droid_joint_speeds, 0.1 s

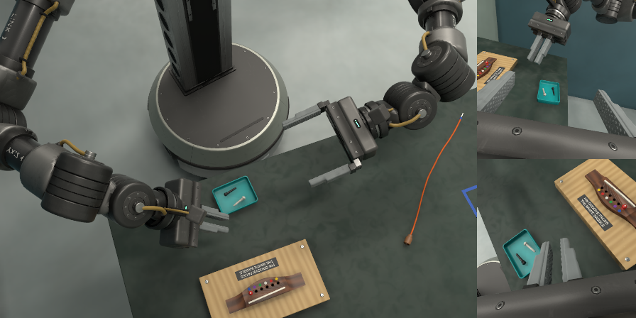R joints 58 56 -47 99 -68 2 -112, 581 -299 76, 36 58 -73, 84 -55 -2, 13. L joints 63 12 -58 74 -53 25 -135, 557 -111 135, -17 -96 -21, -98 18 0, 110. Torso joints 692. Camera 745 -363 868, -30 19 -94, 52 86 0

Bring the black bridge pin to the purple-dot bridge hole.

[-0.17, 0.09, -0.21, -0.32, -0.13, 1.21, -1.65, 0.88, 0.00, 0.00, 0.00, -0.01, 0.00, 0.01, -0.01, 0.00, 0.000]
